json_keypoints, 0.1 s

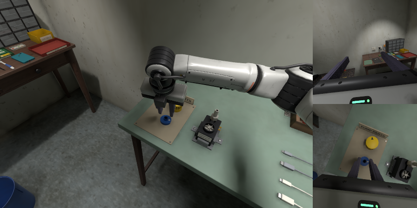R 523 -134 59, 26 -17 -95, -52 -86 1, 33. L 217 643 468, 76 65 -7, 65 -76 0, 128. Base. Head -12 45. Camera 150 -17 488, 69 -15 -71, -21 -98 0
{"right": {"points": [491.5, -113.8, 173.3, 536.8, -111.1, 59.1, 509.5, -156.4, 59.5]}, "left": {"points": [126.5, 565.5, 475.9, 265.6, 587.1, 467.2, 169.4, 699.6, 467.9]}, "base": [0.0, 0.0, 0.000], "head": [-0.208, 0.784]}

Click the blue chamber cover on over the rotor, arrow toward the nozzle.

{"right": {"points": [491.4, -114.0, 161.3, 536.8, -111.1, 47.2, 509.5, -156.4, 47.4]}, "left": {"points": [126.4, 565.5, 475.9, 265.5, 587.1, 467.2, 169.3, 699.6, 467.9]}}
